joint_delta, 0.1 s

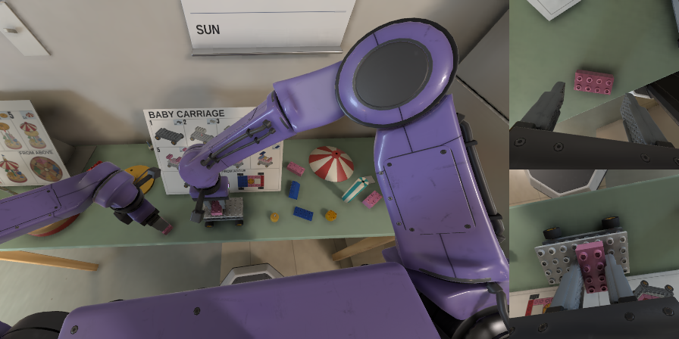R joints 132 -10 53 103 -30 -56 98, 360 79 86, 0 0 -100, 7 100 0, 31. L joints 139 77 30 139 61 89 -12, 342 270 77, 0 0 -100, -69 -73 -1, 76. Torso joints 695. Base. Camera 120 -9 618, 55 -7 -83, -12 -99 0

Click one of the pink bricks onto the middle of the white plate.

R497493498498497506502489 L500499500500500500500500 B500500500
